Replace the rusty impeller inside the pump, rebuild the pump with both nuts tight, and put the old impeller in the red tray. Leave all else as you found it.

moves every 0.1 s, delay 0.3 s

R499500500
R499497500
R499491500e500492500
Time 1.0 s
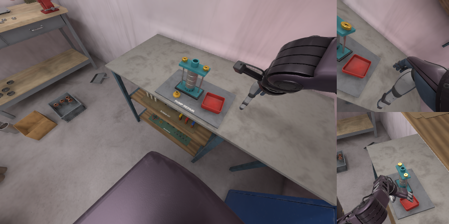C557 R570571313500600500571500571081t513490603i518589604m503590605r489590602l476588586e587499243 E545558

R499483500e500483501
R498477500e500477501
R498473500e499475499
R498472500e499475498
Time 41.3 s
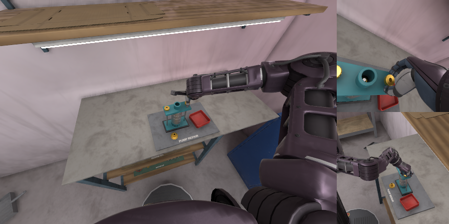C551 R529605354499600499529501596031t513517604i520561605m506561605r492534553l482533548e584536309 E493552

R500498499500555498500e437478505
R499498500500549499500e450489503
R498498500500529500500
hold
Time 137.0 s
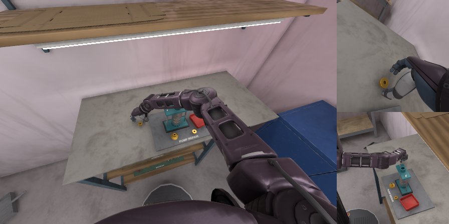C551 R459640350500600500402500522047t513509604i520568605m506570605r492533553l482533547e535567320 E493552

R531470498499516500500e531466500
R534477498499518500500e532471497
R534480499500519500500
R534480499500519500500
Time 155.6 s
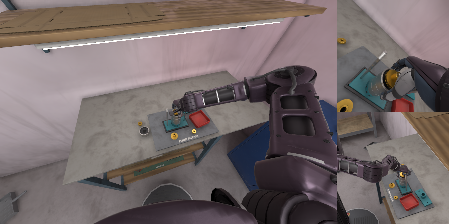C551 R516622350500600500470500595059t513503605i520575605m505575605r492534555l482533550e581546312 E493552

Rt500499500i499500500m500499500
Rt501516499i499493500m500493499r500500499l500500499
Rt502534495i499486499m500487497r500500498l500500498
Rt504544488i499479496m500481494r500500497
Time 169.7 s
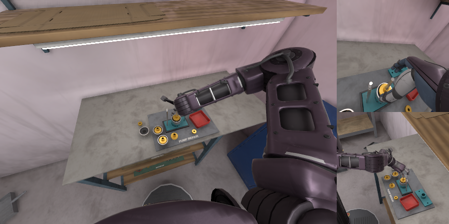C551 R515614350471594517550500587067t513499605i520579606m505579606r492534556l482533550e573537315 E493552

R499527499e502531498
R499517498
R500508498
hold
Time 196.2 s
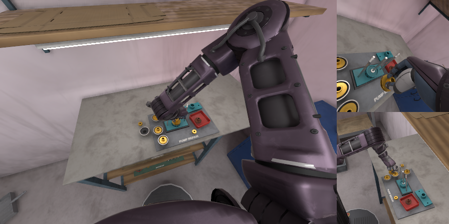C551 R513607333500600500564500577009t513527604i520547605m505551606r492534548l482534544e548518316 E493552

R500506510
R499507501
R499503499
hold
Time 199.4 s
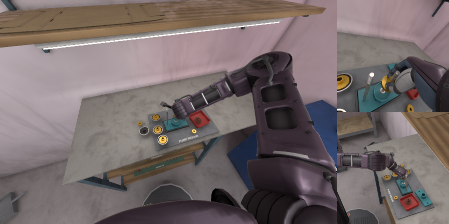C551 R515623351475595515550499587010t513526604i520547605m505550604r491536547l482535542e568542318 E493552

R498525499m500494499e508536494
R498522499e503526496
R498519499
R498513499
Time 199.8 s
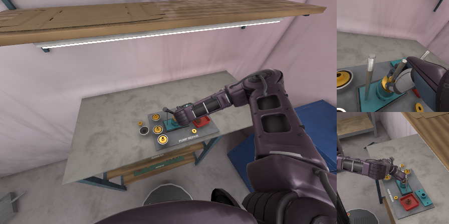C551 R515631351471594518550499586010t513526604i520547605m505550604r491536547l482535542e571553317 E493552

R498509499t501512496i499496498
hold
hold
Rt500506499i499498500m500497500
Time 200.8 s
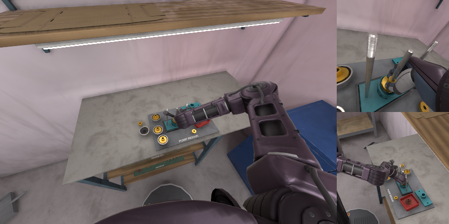C551 R515636351470594518550500587011t514526604i520547605m505550603r491536547l482535542e573560316 E493552

R499492500t498488501i499502500m500514505r500498505l501498504
R499475501t498494501m500513505r500499503l500500503e504482500
R499458500t500502501m500503502r500500503e507472499
R499448498t500505500m500495499r500500502l500500501
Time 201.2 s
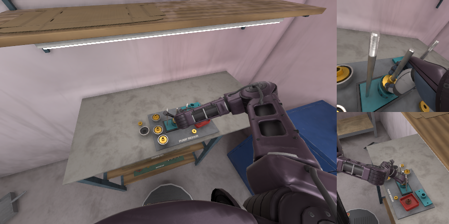C551 R515636351470594517550500587023t514521604i520559605m505554602r491536550l481534545e573560316 E493552

R499444498l501500501e510464495
R497443499m500496499r500500501e504457495
R493447501499498498500r500500501e498453495
R478468505497493494500l500500501e476461503
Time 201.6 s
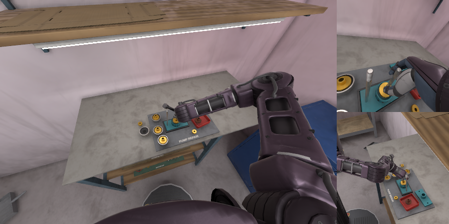C551 R515621350470594517550500587031t512517605i520559605m505563606r491535554l481534548e576550315 E493552

R462489509495489489500r500499501e456470511
R453504513495486487500e445486515
R453511513495486487500l500499501e446499513
R454514512495486487500
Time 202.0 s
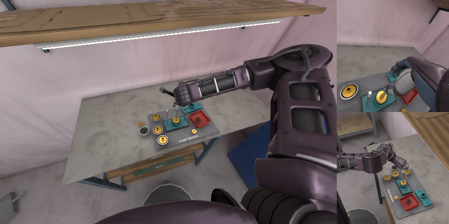C551 R512601351473595514546500589027t512519604i520559605m505560605r491534555l482534549e573533314 E493552

R457518511497486487500
R467531507498489490500
R480545503499494494500
R492550501
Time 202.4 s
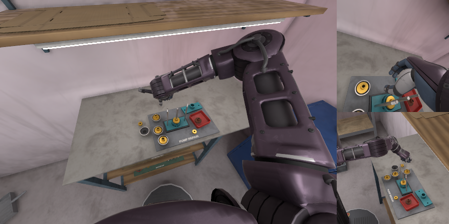C551 R494605356490599503528500596027t512520604i520559605m505560605r491534556l482533550e551530319 E493552

R498547500e496543503
R500535499
R500522498
R499509498
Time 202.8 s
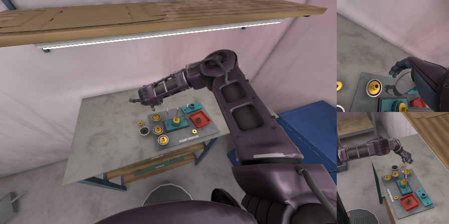C551 R484621359500600500518500598027t512520604i520559605m505560605r491534556l482533550e538543321 E493552

R499503499
hold
hold
hold
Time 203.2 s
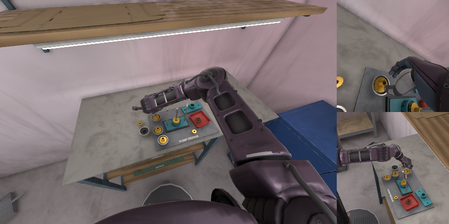C551 R484632358500600500518500598027t512520604i520559605m505560605r491534556l482533550e537552322 E493552

R499504498
R499508498
R498513499e499517499
R498516499e502521498
R499515499e501518498
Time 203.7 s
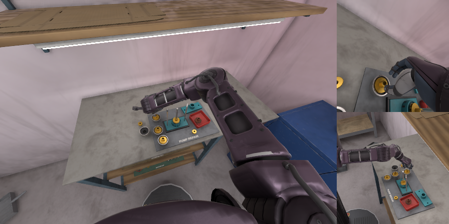C551 R484633359499600500518500598027t512520604i520559605m505560605r491534556l482533550e537553322 E493552

R500511499
hold
hold
hold
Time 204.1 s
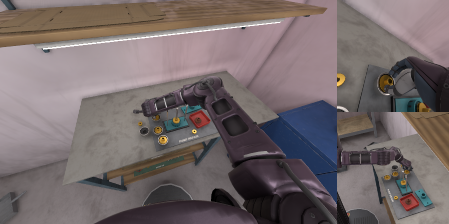C551 R484639359500600500518500598027t512520604i520559605m505560605r491534556l482533550e537560321 E493552

R499500499t500505500i500496500m500495500
hold
Ri500496500m500494500
Rt500504500i500496500m500494500
Rt500504500i500496500m500494500
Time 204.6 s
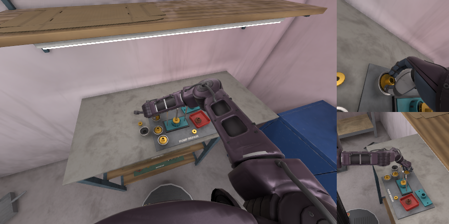C551 R484640359499600500518500598025t512520604i520558605m505558606r491534556l482533550e537561321 E493552

Rt500504500i500496500m500494500
Rt500499500i500496500m500499499
Ri500496501
Ri500496500
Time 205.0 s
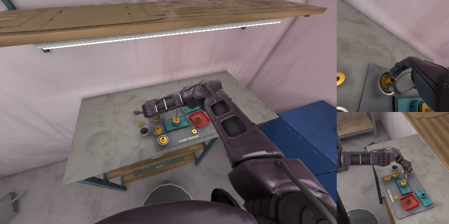C551 R484640359499600500518500598014t512525605i520552605m505551606r491534556l482533550e537561321 E493552

Rt500503499i500499499m500499499
Rt501509498i499498499m500497499r500500499l501500499
Rt501512497i499497498m500495498r500500497l501500498
R499496499
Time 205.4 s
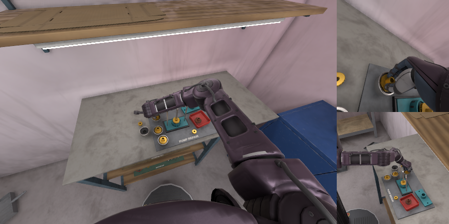C551 R484640359499600500518500598014t512523605i520549606m505551605r491534556l482533550e537561321 E493552

R499491499t501509498l501500498
R502484500500502500500i499496499r500500498l501500498
R506479502500505500500r500500498
R511482505500510500500r500500498l500500498
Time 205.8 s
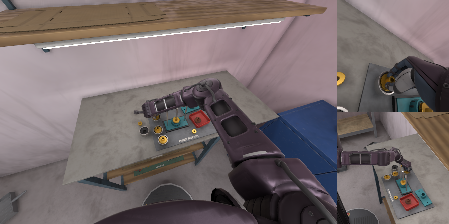C551 R484640359499600500518500598011t513526604i520549605m506551605r492534553l482533549e537561321 E493552

R515491508500515500500t501510497i499495498m499494498r500500498l500500498
R518499510500518500500t501511497i499494498r500500498
R519502511500519499500t501512496m499493497r500500498l500501498e499503499
R520504511500519499500r500501498e494501500
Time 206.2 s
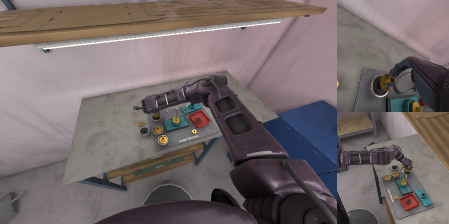C551 R486633360499600500525500597011t513526605i520549605m506551605r492533551l483533547e539557322 E493552

R519506511500519500500e492500500
R515513509500516500500l500501499e491507499
R510523506501511500500e491517497
R505527502501506500500e491520496
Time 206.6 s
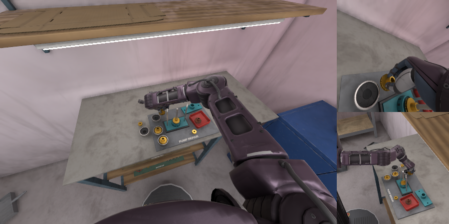C551 R494634365500600500550500587011t513526604i520549605m505550605r492534549l482533544e539558321 E493552

R502521500t500511497r500501499l500501499
R500512499
Rt500508498i499496498m500496498
Rr499501500
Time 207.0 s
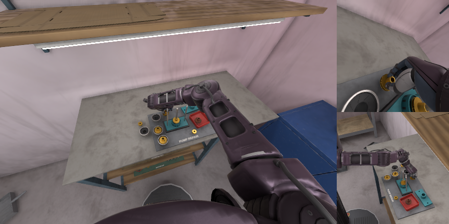C551 R499642368499600500564500577011t513526604i520549605m505550605r492534548l482534543e535563320 E493552

R499499499i500496499
hold
Rt500504499i500498499m500498499
Rt500499500i499500500m500499500r501500500
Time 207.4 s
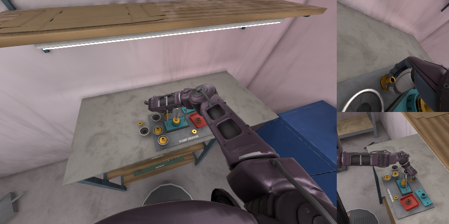C551 R500646368499600500564500577011t512526604i519549605m505550605r492535547l482535543e534566320 E493552

Rt500498500i499502500m500502500
Rt500496500i500504500m500504500
Rt500490500i500512500m500512500r500500501l500500501
Rt500480500i500523500m500523500l501497503
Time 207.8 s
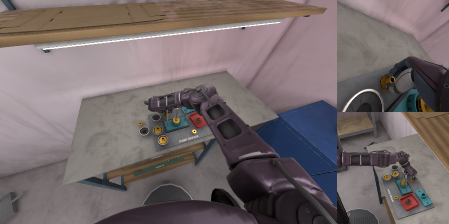C551 R500646368499600501564500577012t512525605i520549605m505550605r491536547l482535543e534566320 E493552

Rt501479500i500525500m500524500r500498505l500499503
Rr500499503l501498503
Rl500500504
Rr500500502
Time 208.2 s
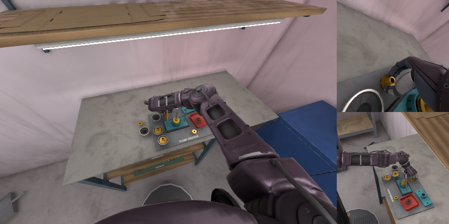C551 R500646368499600501564500577036t512514605i520562606m505563605r492536548l482534544e534566320 E493552

hold
Rl500500501
R499496499r500500502l500500501
R499490499
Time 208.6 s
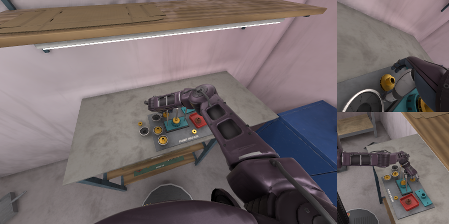C551 R500646368499600501564500577067t513500605i520579605m505579605r492534552l482533548e534566320 E493552

R500478499
R500464498r500500501
R495456496501499502500e509465505
R488457491504496505500e508458504
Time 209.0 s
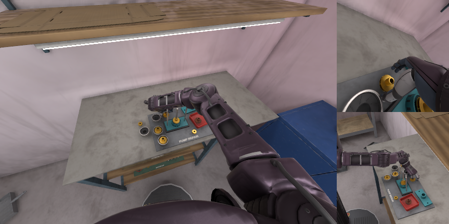C551 R500644368499600501564500577067t513499605i520579605m505579605r492534554l482533549e535565320 E493552

R482466486507494509500
R477478482509492512500
R475490482510492514500
R474501482510492515500
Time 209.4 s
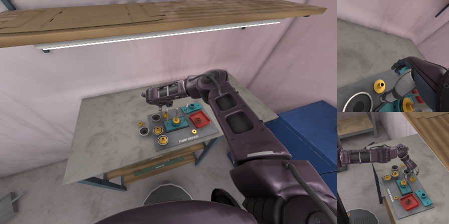C551 R497628367496600503562500578067t513499605i520579605m505579605r492534555l482533550e538552322 E493552

R480515485507493512500
R489531492503496506500
R496536497501499502500
R498527499
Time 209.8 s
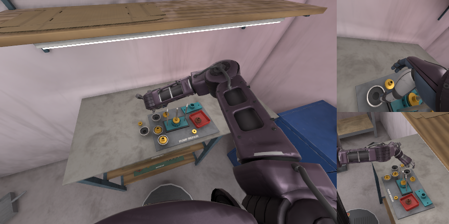C551 R487622360476596515553500585067t513499605i520579605m505579605r492534555l482533550e543548322 E493552

R499515499e500516498
hold
R500501499
hold
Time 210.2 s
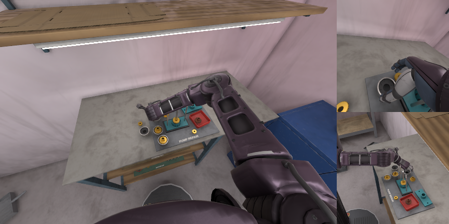C551 R484635358470594517550500586067t513499605i520579605m505579605r492534555l482533550e542558321 E493552

hold
hold
R500503498
R500508498e503511498
R500513498e503518497
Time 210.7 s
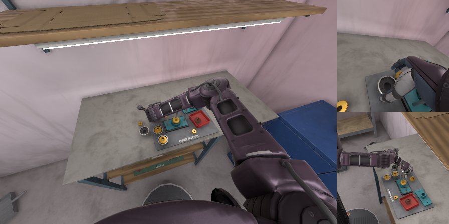C551 R484637359470594517550500586067t513499605i520579605m505579605r492534555l482533550e542561321 E493552

R501516499e503519496
R500514499e500513497
R500511499
hold
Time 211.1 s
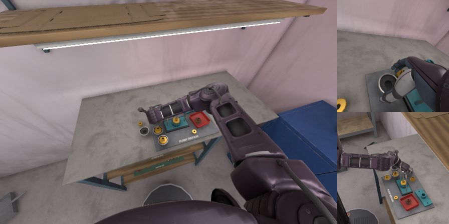C551 R484640358470594517550500586067t513499605i520579605m505579605r492534555l482533550e543565321 E493552

hold
hold
Rt500505500i500494500m500495500
hold
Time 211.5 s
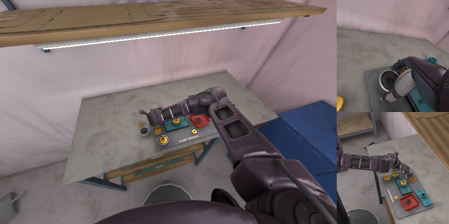C551 R485644358470594517550500586067t513499605i520579605m505579605r492534555l482533550e543569320 E493552

R499500499i500494500m500495500
Rt500504500i500494500m501495500
Rt499500500i500494500m501495500
Ri500495500m500495500
Rt500499500i500501500m500495500
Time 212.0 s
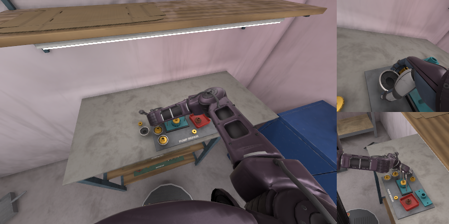C551 R485645358470594517550500586057t513504605i520572605m505574605r492534555l482533550e543569320 E493552

Ri500499500m499500500
Rt500510500i500496500m500498500
Rt501519500i499491500m500494499r499500498l501500498
Rt501524498i499489499m500490498
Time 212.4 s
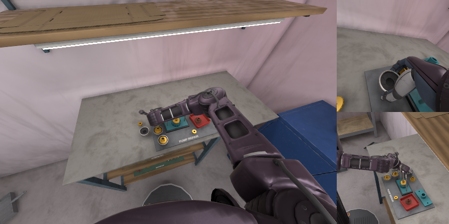C551 R485645358470594517550500586055t513502604i520570605m505569605r492534555l482533550e542569320 E493552

Rt501522498r500500498
R499496499i499488499m500489498r500500498l500500498
R499490499r500500498
R499478499r500500498l500500498
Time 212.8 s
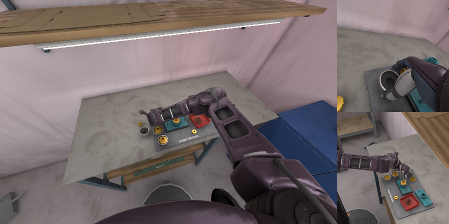C551 R485645358470594517550500586051t513505605i520569606m505569605r491534553l482533548e543569320 E493552

R500464499e507475505
R500453498i499488498r500500498l501501498e510468505
R499446498e508460504
R499443499
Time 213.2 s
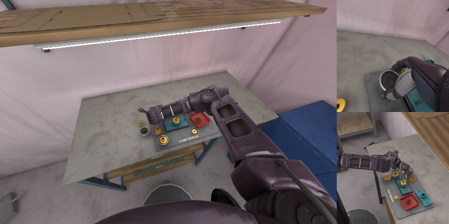C551 R485639358470594517550500586051t512505605i520568606m505569605r492534551l482533546e544566320 E493552

R499443499t501522498r500501498l500500498
R503446498e499437495
R511449496e502432491
R524458492e520451488
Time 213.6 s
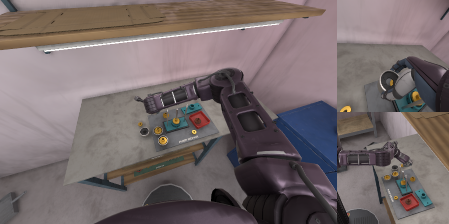C551 R485618358470594517550500586051t512505605i520568605m505569605r492534549l482534544e547553322 E493552

R539475488e539476489
R551490487t502522498r500501499l500501500e548489487
R554495486e552494484
R547501486e546500484
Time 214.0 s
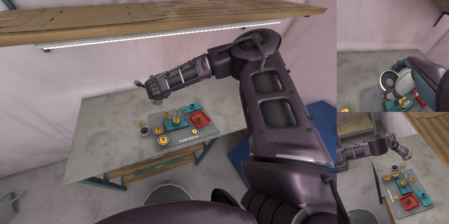C551 R492598356470594518550500586051t512505605i520568605m505569605r492535548l482534543e552529319 E493552

R534511489e534509489
R520517493e522515495
R508516497
R501511498
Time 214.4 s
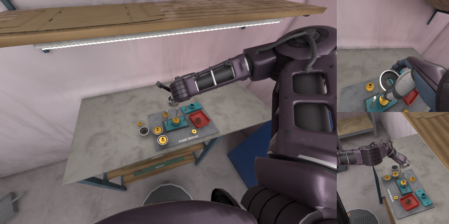C551 R512597351470594518550500586051t512505605i520568605m505569605r492536547l482535543e571526313 E493552

R499505499
Rt503522498
hold
hold
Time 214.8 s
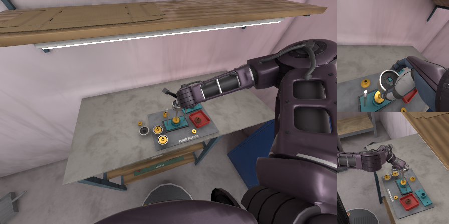C551 R516603350470594517550500587051t512505605i520568605m505569605r492536547l482535543e576532312 E493552

R499499499
hold
hold
R499505499
R498513499
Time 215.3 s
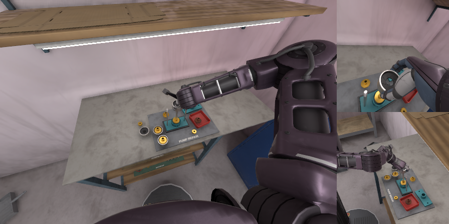C551 R516604350470594517550500586051t513505605i520568605m505569605r492536547l482535543e576532312 E493552

R498524499
R499533499
R499538498e492526507
R499538499e492526506
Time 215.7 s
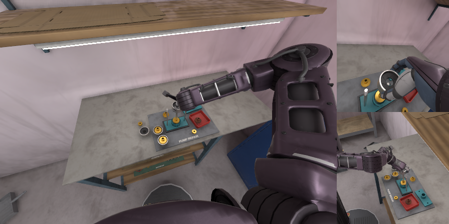C551 R516607350470594517550500586051t513505605i520568605m505569605r492536547l482535543e576534313 E493552

R499535499e498531503
R499532498
R500524498
R499517499e500518499
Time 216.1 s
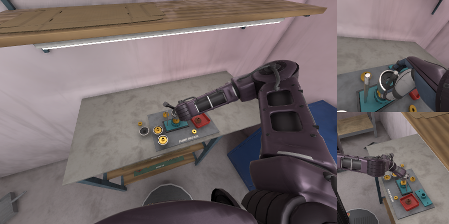C551 R516623350470594517550500586051t513505605i520568605m505569605r492536547l482535543e573544316 E493552

R499512499e503519497
R499510499e503516497
R499506499
hold
